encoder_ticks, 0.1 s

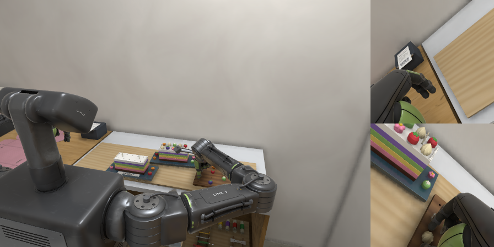R joints 83 57 -87 103 58 -62 50, 549 -252 889, -1 0 -100, 100 7 -1, 12, tips 15 28 125, 15 65 125, 6 44 74, -10 40 66, -22 40 59. L joints 65 84 -46 115 77 -76 29, 444 392 1012, 0 0 -100, -100 1 0, 69, tips 15 -5 124, 23 -89 125, 6 -88 125, -10 -40 66, -22 -39 60. Torso joints 363. Base. Camera -303 -392 1536, 88 22 -42, 24 -97 1
2988,2693,1058,3223,2709,1344,2618,12,15,28,125,15,65,125,6,44,74,-10,40,66,-22,40,59,2787,2998,1527,3353,2929,1179,2381,69,15,-5,124,23,-89,125,6,-88,125,-10,-40,66,-22,-39,60,363,0,0,2048

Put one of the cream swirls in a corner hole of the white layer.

2988,2694,1058,3223,2709,1344,2617,3,15,35,125,15,61,125,6,44,75,-10,40,65,-21,39,59,2787,2998,1527,3353,2929,1179,2381,69,15,-5,124,23,-89,125,6,-89,125,-10,-40,66,-22,-39,60,363,0,0,2048
